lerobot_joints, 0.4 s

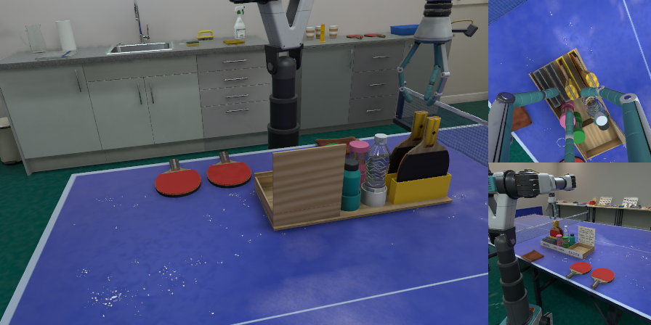R joints 94 18 -97 58 -86 87 -62, 658 -41 288, 2 -2 -100, 20 -98 2, 45, tips 0 -29 199, 25 14 200, -25 14 200. Torso joints 451. Base. Camera 1212 -918 576, -78 45 -44, 52 85 -4
{"j1.pos": 93.7, "j2.pos": 17.6, "j3.pos": -96.8, "j4.pos": 57.9, "j5.pos": -85.8, "j6.pos": 86.6, "j7.pos": -61.5, "grip.pos": 25, "thumb_x.pos": 0.0, "thumb_y.pos": -28.8, "thumb_z.pos": 199.0, "index_x.pos": 25.0, "index_y.pos": 14.3, "index_z.pos": 199.6, "middle_x.pos": -24.6, "middle_y.pos": 14.1, "middle_z.pos": 199.5, "t1.pos": 451.5, "forward.pos": 0.0, "left.pos": 0.0, "turn_left.pos": 0.0}

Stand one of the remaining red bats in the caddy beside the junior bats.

{"j1.pos": 93.8, "j2.pos": 17.6, "j3.pos": -96.8, "j4.pos": 58.1, "j5.pos": -85.9, "j6.pos": 86.6, "j7.pos": -61.3, "grip.pos": 25, "thumb_x.pos": 0.0, "thumb_y.pos": -29.0, "thumb_z.pos": 199.0, "index_x.pos": 25.1, "index_y.pos": 14.7, "index_z.pos": 199.6, "middle_x.pos": -24.7, "middle_y.pos": 14.3, "middle_z.pos": 199.5, "t1.pos": 451.5, "forward.pos": -1.1, "left.pos": 2.0, "turn_left.pos": -0.7}
